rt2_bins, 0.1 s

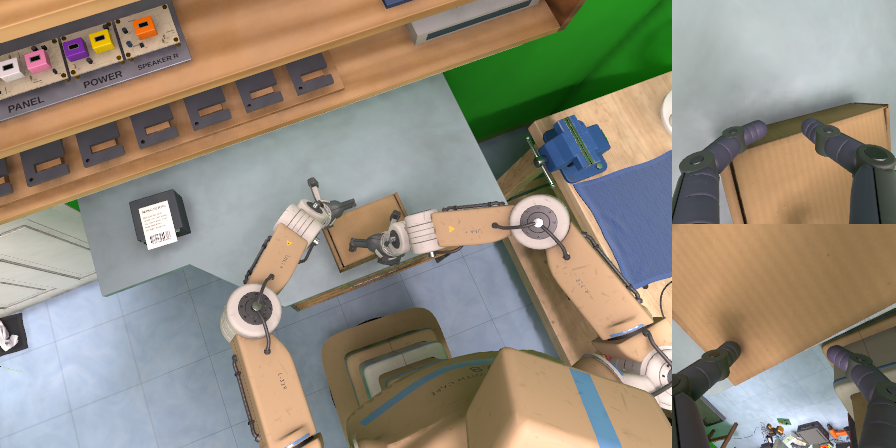R 404 30 955, 9 26 -96, -59 -77 -26, 74, tips 0 -45 146, 0 45 146. L 543 66 966, 25 -40 -88, -6 -91 40, 29, tips 0 23 146, 0 -22 146. Base. Camera 239 185 2087, 23 -9 -97, -32 -95 1

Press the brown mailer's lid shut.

0 127 129 125 126 127 131 87 128 127 128 128 128 128 124 141 133 128 128 128 217 128 124 126 128 133 126 128 128 128
